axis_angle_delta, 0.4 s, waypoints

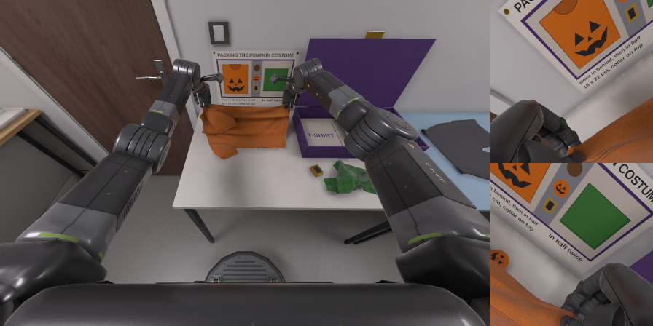R 734 -189 980, 1 0 -100, 100 0 1, 0, tips 17 46 122, 21 59 126, 3 53 125, -13 49 122, -28 51 110. L 738 171 981, 1 0 -100, -100 0 -1, 0, tips 16 -47 121, 22 -59 126, 5 -55 124, -12 -51 122, -28 -53 109. Base. Head 0 52. Camera 77 0 1421, 60 0 -80, 0 -100 0

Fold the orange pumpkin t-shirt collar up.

right position: -2.2 0.0 -1.1; rotation: 0.11 -0.90 0.41 4.0; thumb: 0.5 3.4 -2.3; index: -0.2 -2.8 -1.3; middle: 0.2 -1.1 -0.6; ring: 0.0 0.0 0.0; little: 0.0 0.0 0.0
left position: -2.3 -0.1 -1.2; rotation: 0.02 -1.00 0.00 3.6; thumb: 0.5 -3.3 -2.1; index: -0.3 2.6 -1.2; middle: 0.0 1.1 -0.5; ring: 0.0 0.0 0.0; little: 0.0 0.0 0.0
base: 0.0 0.0 0.0
head: 0.1 0.0
